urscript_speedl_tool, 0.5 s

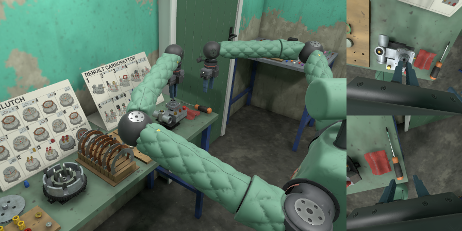R 199 654 1370, 0 100 0, 63 0 78, 46. L 13 635 1244, 0 100 0, 62 0 79, 10. Base. Camera 1626, 1 52 86, 100 -2 0

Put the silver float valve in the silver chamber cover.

speedl(in_tool([0.000, 0.000, 0.000, 0.00, 0.00, 0.00]), a=5) # right
rq_move(149) # right
speedl(in_tool([-0.001, 0.000, 0.024, 0.00, 0.00, 0.00]), a=5) # left
rq_move(255) # left
set_base([0.000, 0.000, 0.000])
